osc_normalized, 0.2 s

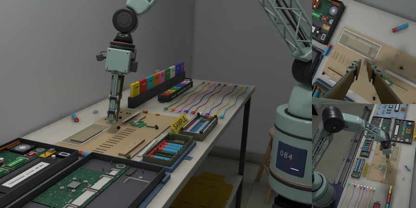R 730 -368 889, 18 3 -98, -69 -71 -15, 25. Base. Camera 1403 696 1299, -61 -74 -28, -78 63 2

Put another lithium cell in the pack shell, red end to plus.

[0.040, -0.302, -0.001, 0.059, -0.051, -0.359, 0.72, 0.000, 0.000, 0.000]
